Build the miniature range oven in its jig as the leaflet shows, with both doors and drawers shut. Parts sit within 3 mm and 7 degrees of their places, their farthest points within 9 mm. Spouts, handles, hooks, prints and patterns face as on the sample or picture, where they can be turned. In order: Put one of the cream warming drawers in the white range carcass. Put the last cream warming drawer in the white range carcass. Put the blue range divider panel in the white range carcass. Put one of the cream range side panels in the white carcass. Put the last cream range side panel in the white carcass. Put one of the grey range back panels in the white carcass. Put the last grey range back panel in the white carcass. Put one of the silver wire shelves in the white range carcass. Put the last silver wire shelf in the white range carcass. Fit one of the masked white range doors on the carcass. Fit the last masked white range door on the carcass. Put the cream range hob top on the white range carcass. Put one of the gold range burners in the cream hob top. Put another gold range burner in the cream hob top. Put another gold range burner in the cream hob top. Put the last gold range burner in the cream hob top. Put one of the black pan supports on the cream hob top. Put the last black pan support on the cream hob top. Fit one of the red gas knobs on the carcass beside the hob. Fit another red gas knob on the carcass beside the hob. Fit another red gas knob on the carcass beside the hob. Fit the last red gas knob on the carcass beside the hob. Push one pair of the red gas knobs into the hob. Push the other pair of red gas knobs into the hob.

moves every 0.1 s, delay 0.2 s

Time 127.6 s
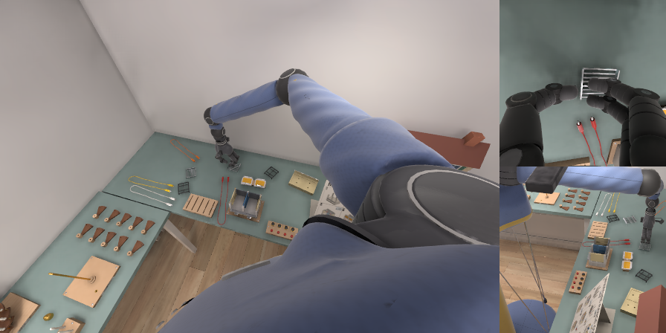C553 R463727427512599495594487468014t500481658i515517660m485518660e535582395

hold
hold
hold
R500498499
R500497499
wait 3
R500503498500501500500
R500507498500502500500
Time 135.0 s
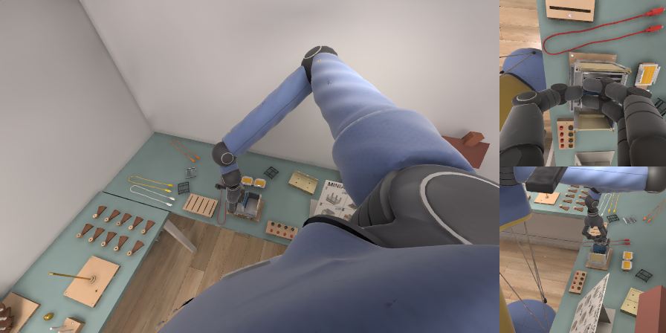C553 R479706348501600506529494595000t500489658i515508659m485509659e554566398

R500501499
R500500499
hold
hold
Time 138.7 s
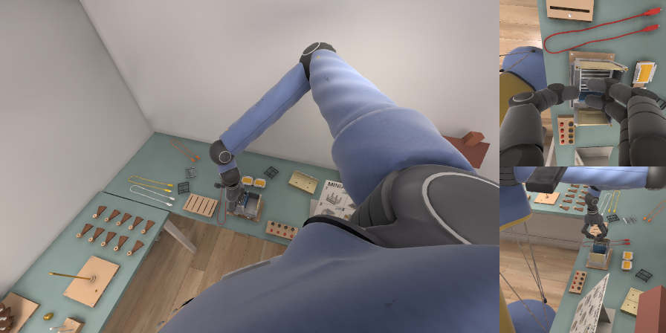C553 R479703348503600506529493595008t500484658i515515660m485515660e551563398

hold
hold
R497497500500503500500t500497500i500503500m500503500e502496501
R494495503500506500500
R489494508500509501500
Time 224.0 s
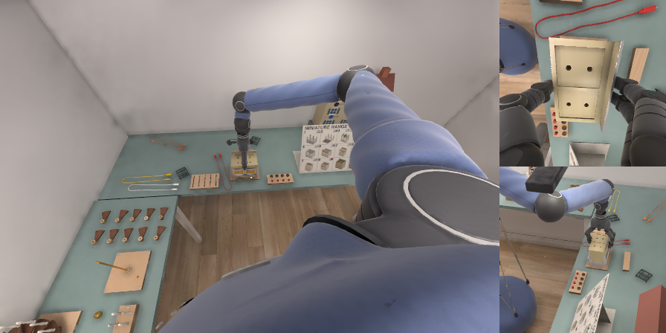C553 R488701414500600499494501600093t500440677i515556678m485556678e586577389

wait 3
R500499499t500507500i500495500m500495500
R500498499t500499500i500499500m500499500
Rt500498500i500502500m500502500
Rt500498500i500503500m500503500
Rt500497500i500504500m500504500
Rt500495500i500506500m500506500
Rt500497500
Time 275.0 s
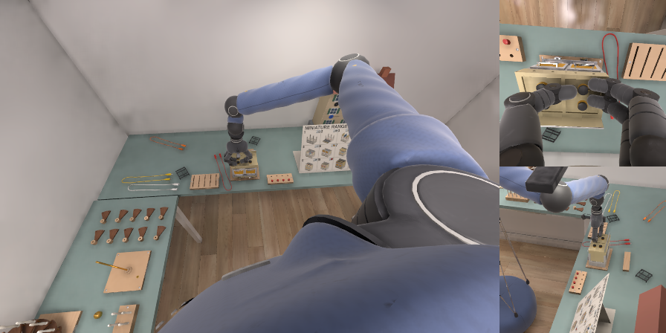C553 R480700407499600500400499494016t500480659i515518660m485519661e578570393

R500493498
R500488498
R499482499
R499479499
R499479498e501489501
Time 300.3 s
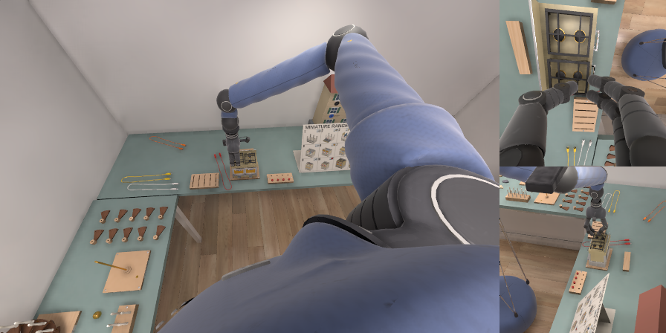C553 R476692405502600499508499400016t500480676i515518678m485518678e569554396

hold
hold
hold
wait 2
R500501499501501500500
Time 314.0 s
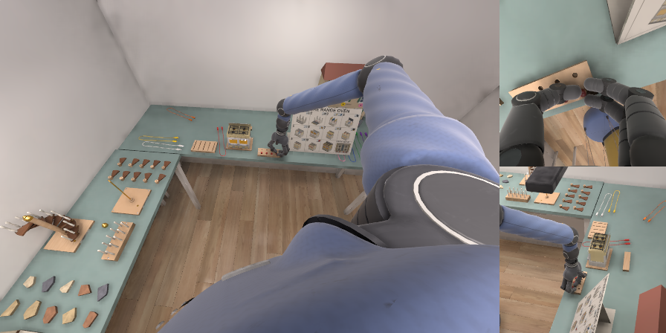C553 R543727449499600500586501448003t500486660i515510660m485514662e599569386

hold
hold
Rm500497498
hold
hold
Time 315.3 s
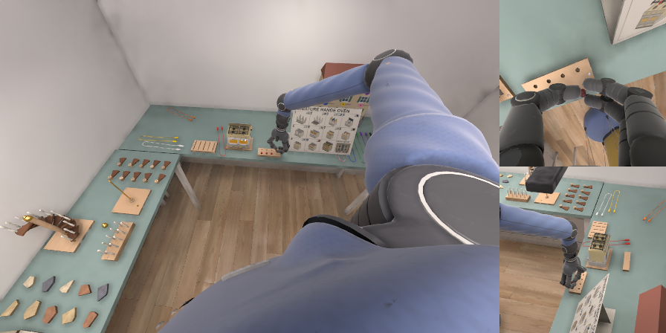C553 R540717448500600506586504449003t500486659i515509659m485513661e604563384

R465490494518498497500e489500505
R465491494518498496500e482501508
R466492495518497496500
R466493496519497495500
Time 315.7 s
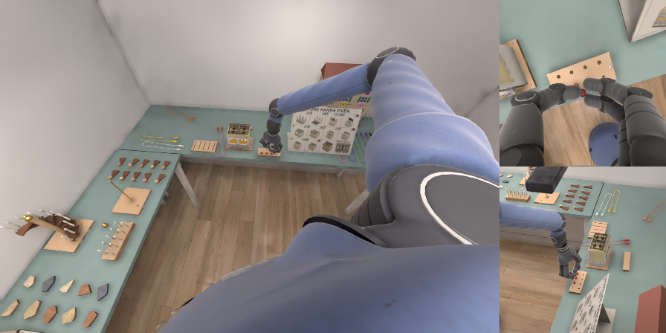C553 R528714448503596528588511453003t500486659i515509659m485513661e602562385

R467493496519497495500
R466493496518497495500e469519508
R467494497518497494500e469526506
R468494498518496493500e466524507
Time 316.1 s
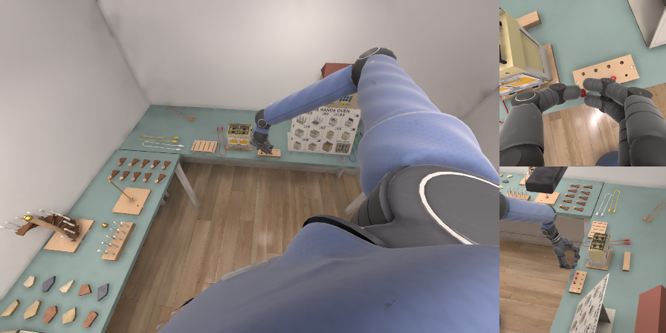C553 R512710447508583555591517462003t500486659i515509659m485513661e588567390

R467494498518496493500
R467494499518496493500
R467494499518496493500
R468495499518496493500
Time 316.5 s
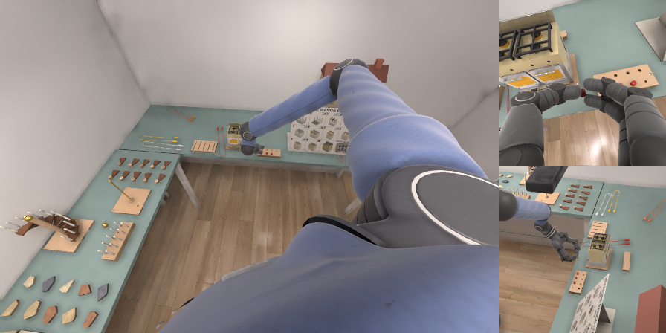C553 R498708447512565575594516471003t500486659i515509659m485513661e572577393

R469496500518497493500
R468495501518497493500
R469495502518496492500
R470496504518496492500
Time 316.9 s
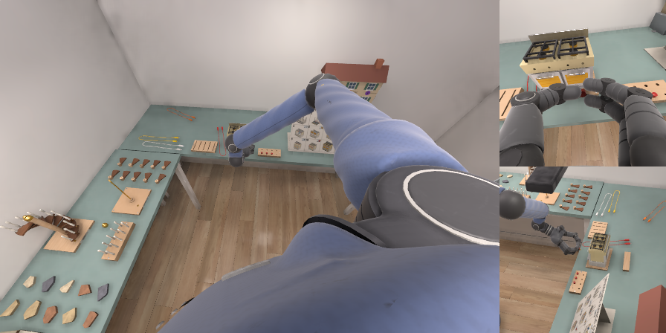C553 R484706449513542590597512480003t500486659i515509659m485513661e556591392

R471496506517496493500
R474496507515496494500
R479495509513497495500
R484496509510498497500
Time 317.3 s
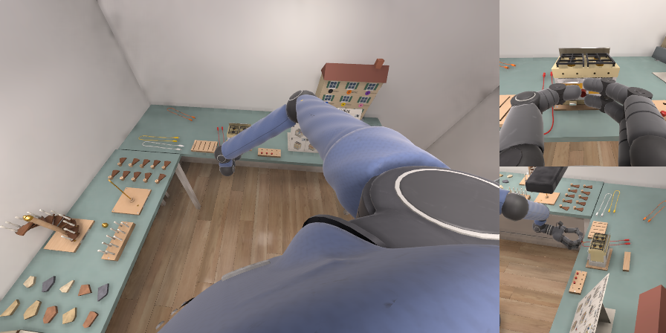C553 R472704452511518598599505488003t500486659i515509659m485513661e540600390

R489497510507499498500
R492497510505499498500
R495497507503499498500
R497497505502500499500
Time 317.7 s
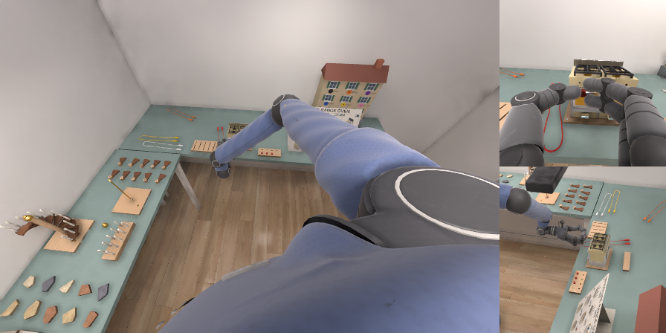C553 R466703457509504600600502491003t500486659i515509659m485513661e529601388

R498498501
R499499499
hold
hold
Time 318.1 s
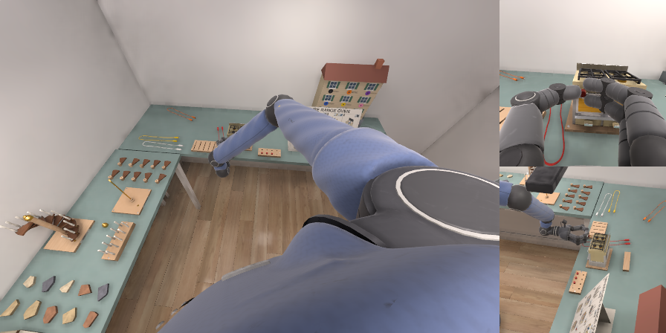C553 R464702459508501600600501491003t500486659i515509659m485513661e527601388

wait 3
R501498500
R502498502
R502499502
R502499501
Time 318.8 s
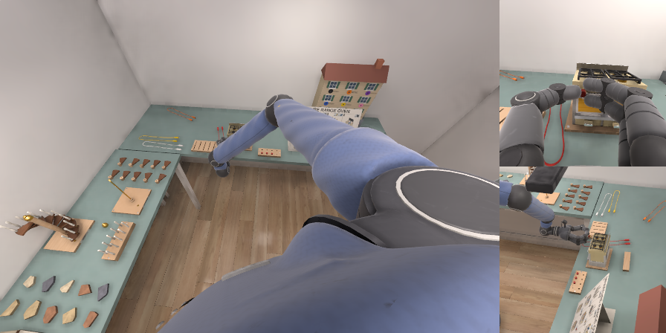C553 R465702460509501600600501491003t500486659i515509659m485513661e526600388

hold
R500498499501500500500
hold
hold
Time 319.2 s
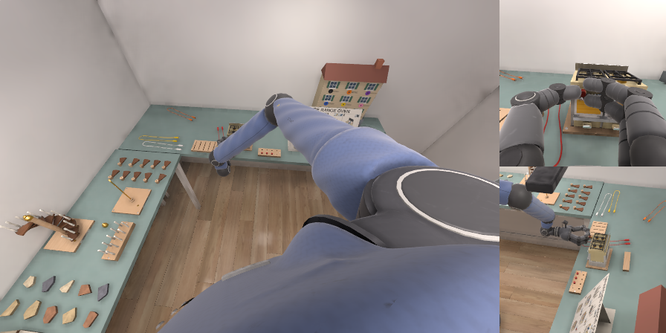C553 R465702461508501600600501492003t500486659i515509659m485513661e526600388

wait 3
R500498499
R500498500
R499498501
hold
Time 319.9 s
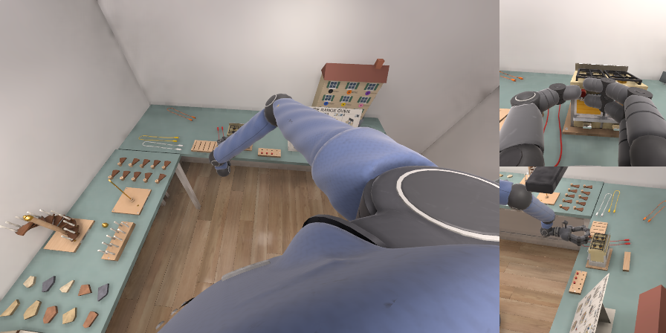C553 R465702461508500600600501492003t500486659i515509659m485513661e525600388

hold
R500499499
hold
hold
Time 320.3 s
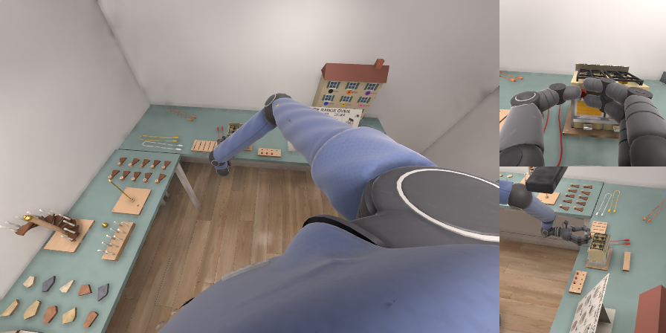C553 R465702462508500600600501492003t500486659i515509659m485513661e525600388

hold
R500498499
R500498500
R500498501
hold
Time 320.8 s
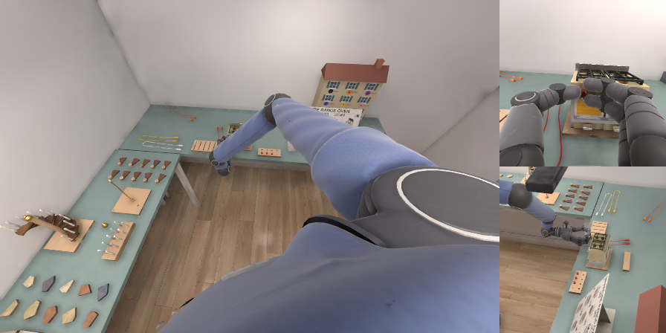C553 R465703462508500600600501492003t500486659i515509659m485513661e525600388

hold
R500499499m500497499
Rt500501500m500499500
R500498499t500499500i500501500m500501500
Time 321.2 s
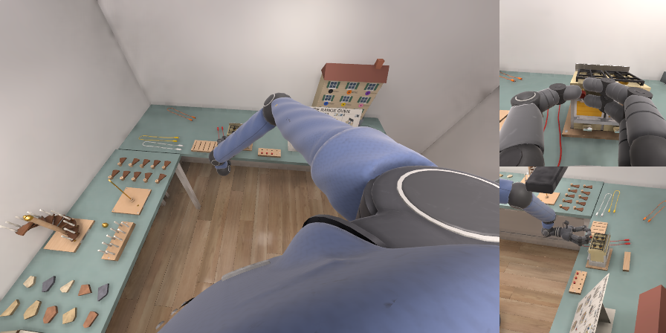C553 R465703463508500600600501492003t500486659i515509659m485513660e524599388

Rt500497500i500503500m500502500
Rt500496500i500504500m500504500
Ri500505500m500503500
Rm500501500
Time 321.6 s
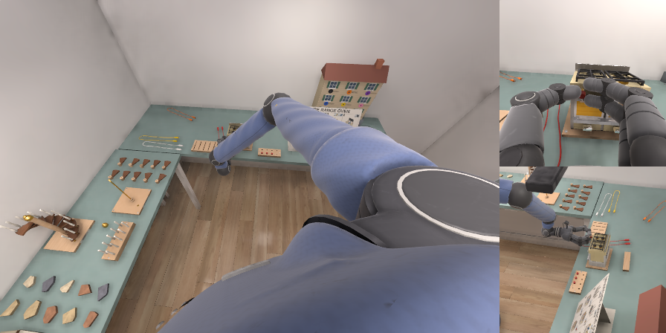C553 R466703463508501600600501492006t500485659i515511659m485514660e524599388

Ri500503501
hold
R499498494
R499498491
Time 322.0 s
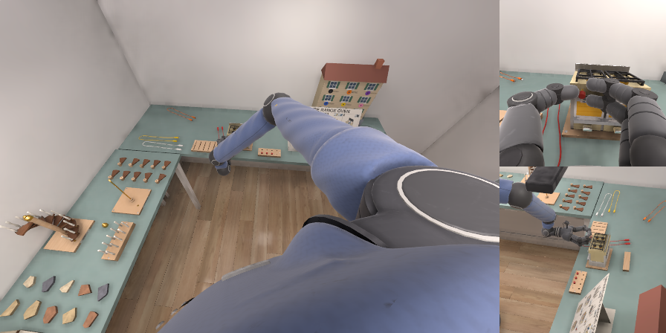C553 R465703463508500600600501492011t500482659i515515660m485516660e524599388

R500499491
R500499493
R499499495
R499498497
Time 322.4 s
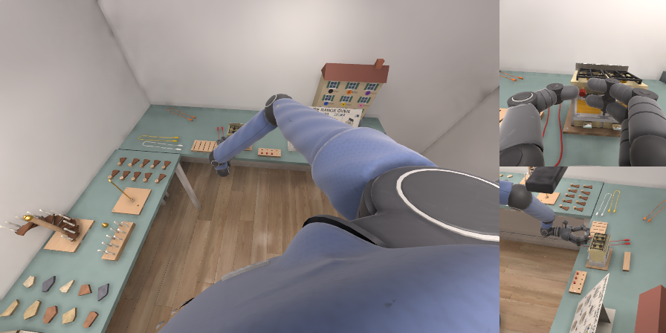C553 R465703460509501600600501491011t500482659i515516660m485516660e526601388

R500498498
hold
R500498498
hold
hold
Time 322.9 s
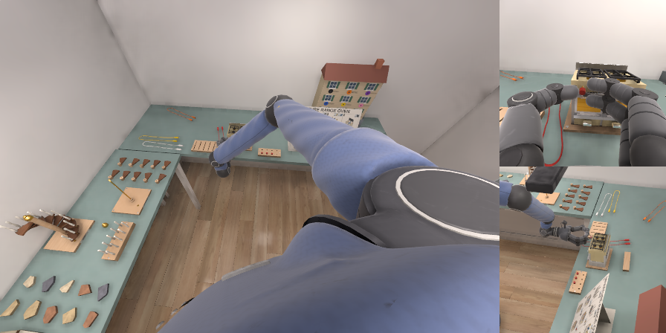C553 R465703460508500600600501492011t500482659i515516660m485516660e526601388

R503498495498500501500t500501500m500499500
R507498491495501502500
R514499489491502503500
R519500488488502504500
R523501490486503506500
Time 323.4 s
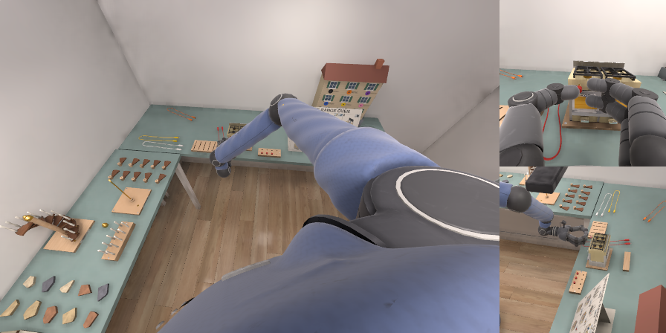C553 R469703457510509599599503490010t500483659i515516660m485515660e533600389

R525502492484504506500
R526503494483504506500
R526503495483504507500e518464509
R527504496483505507500
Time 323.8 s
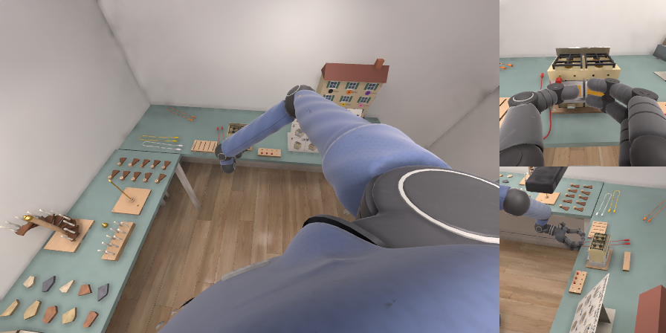C553 R479705454512532594598509484010t500483659i515516660m485515660e547591393

R526503496483505507500
R527504496483504506500e533470504
R528504497483504506500e546481499
R528504498483504507500e549485496
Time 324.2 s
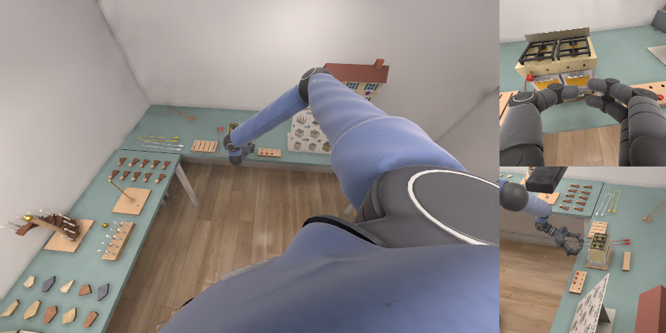C553 R491709452514555583596514475010t500483659i515516660m485515660e559578395

R528505498482504507500
R526504499482503506500
R527504500483503506500
R528506500482503506500
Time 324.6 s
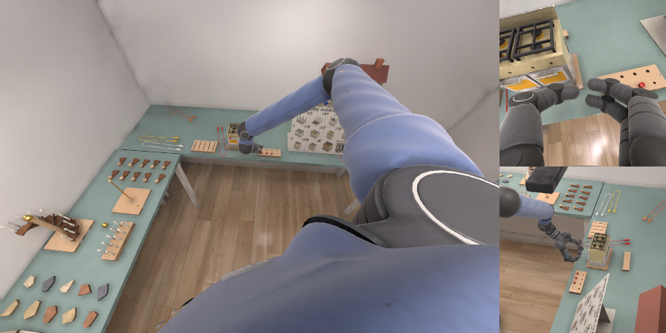C553 R502712451512575565592516465010t500483659i515516660m485515660e577571393

R529507499482503506500
R529506500482503505500
R529506500482503505500
R529507501482503504500
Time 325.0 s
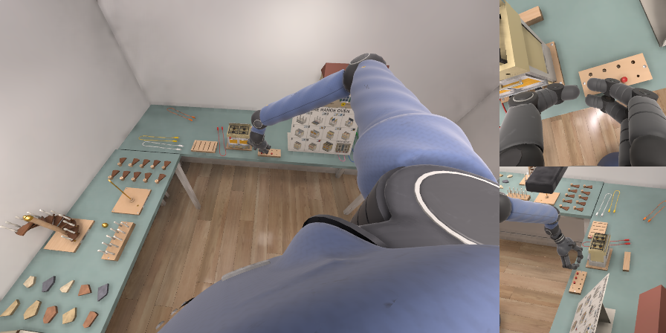C553 R514716450507590543589514457010t500483659i515516660m485515660e591568389

R528508500483503504500
R526507501484502503500
R524507500485502502500e498503500
R520506500487502502500e492504503
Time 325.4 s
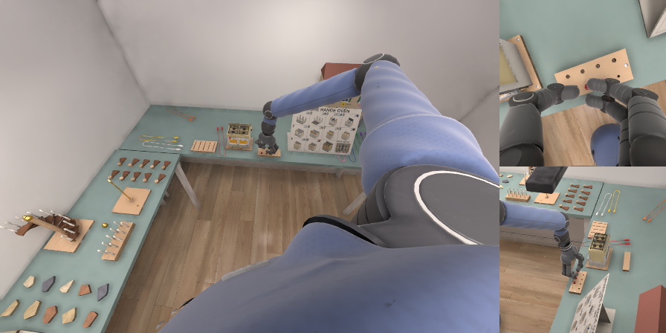C553 R526720450502598519587508451010t500483659i515516660m485515660e597568386

R515505500490501501500
R511504499493501500500
R508503498495501500500
R505502499497500500500
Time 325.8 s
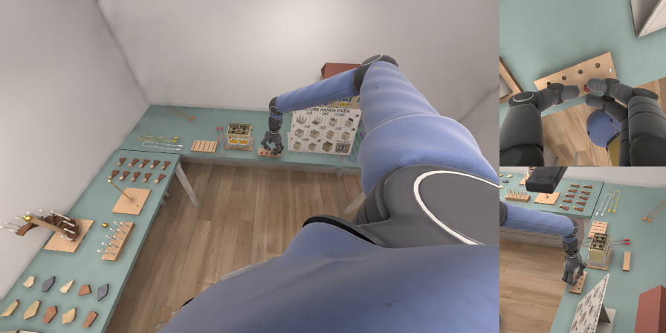C553 R534723450500600503586501449010t500483659i515516660m485515660e595569387

R503501499498500500500
R502499499
hold
R500498499
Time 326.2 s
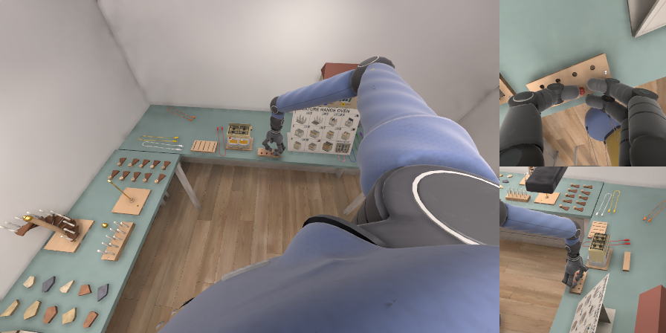C553 R535725450500600499586500448010t500483659i515516660m485515660e594570387

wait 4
R498500498
R497503497
R498504498
R499503499
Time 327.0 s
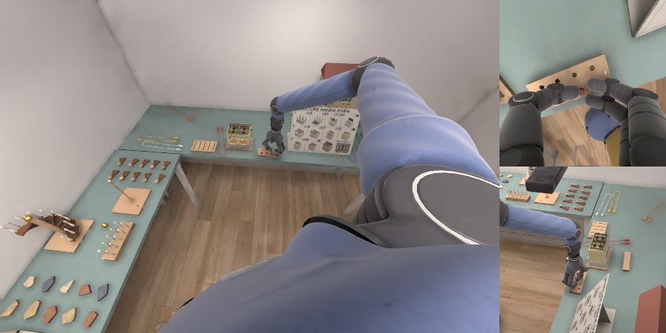C553 R535725450500600500586500448010t500483659i515516660m485515660e594571387

R500501499500500501500
hold
R500498498500500500500
hold
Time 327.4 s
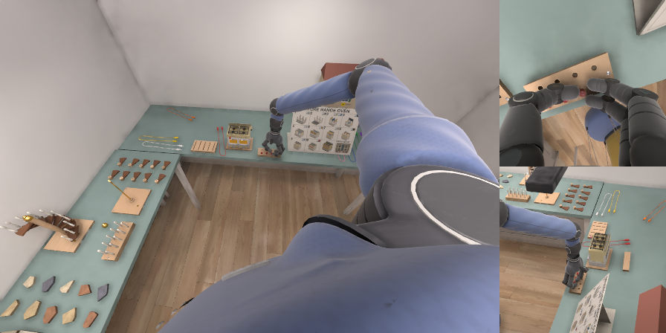C553 R535727450499600499586500448010t500483659i515516660m485515660e594571387

hold
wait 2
Rt500505500i500495500m500495500
hold
Rt500505500i500495500m500495500
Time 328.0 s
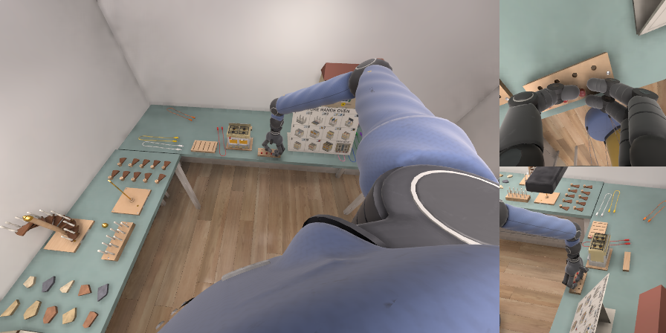C553 R535727450499600499586500448010t500483659i515516660m485515660e593571387

Rt500499499i500495500m500499499
Rt500501498i500500499m500498498
Rt500502498i500500499m500497498
hold
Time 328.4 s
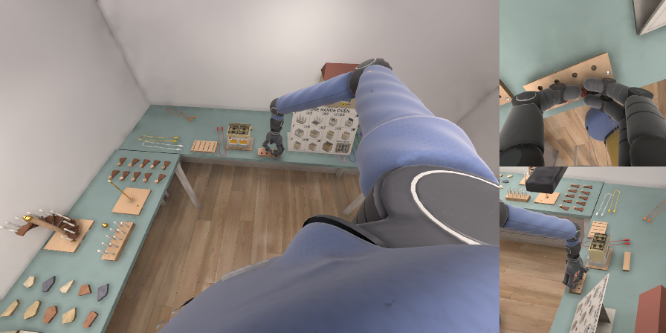C553 R535727450499600499586500448003t500486659i515510660m485513661e593571387

hold
hold
hold
R499492499
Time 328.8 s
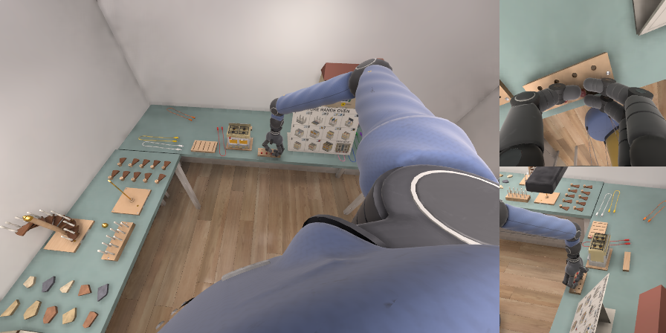C553 R535727450499600499586500448003t500486659i515510659m485513661e593571387

R499486499
R500480499
R499477498501500500500
R493478496505501499500
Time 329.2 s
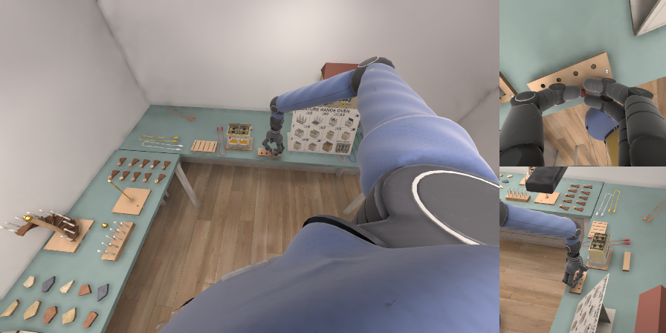C553 R535722450499600499586500448003t500486659i515510659m485513661e595569387

R486479494509501499500
R479482494513501498500
R475486495516501497500
R472489496518501497500
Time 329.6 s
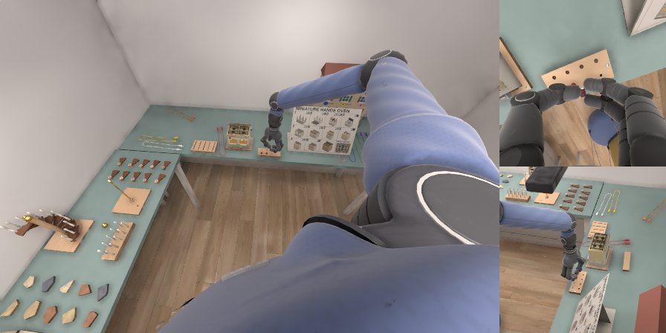C553 R529714449501599512585505447003t500486659i515510659m485513661e600564386

R473490497519500497500e490501504
R473491497519500497500e485502506
R474492497518500497500
R473493497518500496500
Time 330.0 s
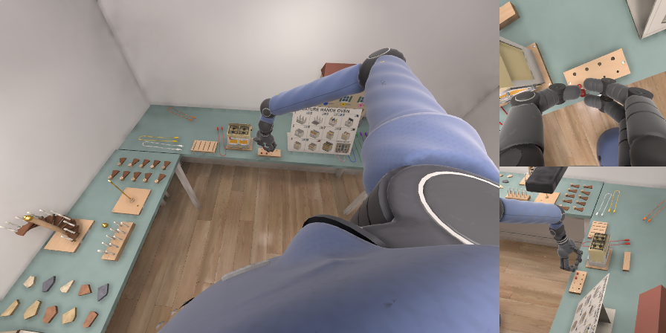C553 R519710449506593535585514449003t500486659i515510659m485513661e598564387

R474494498518500496500
R473494498519500496500
R474495498519499495500
R474495499518499495500
